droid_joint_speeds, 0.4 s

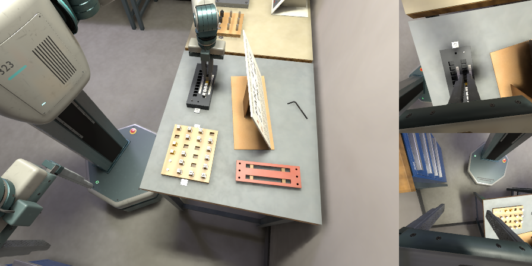R joints 101 57 -77 138 -69 101 -97, 393 -260 1074, 0 0 -100, 0 100 0, 128. L joints 85 75 -99 130 79 -80 -19, 425 391 859, 0 0 -100, 97 26 0, 11. Torso joints 687. Base. Camera 701 -162 1540, -24 38 -89, 89 44 -5

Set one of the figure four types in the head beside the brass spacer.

[0.00, 0.00, 0.00, 0.00, 0.00, 0.00, 0.00, 0.00, -0.05, -0.01, -0.02, -0.02, -0.05, 0.05, 0.01, 0.95, 0.000, 0.000, 0.000, 0.000]
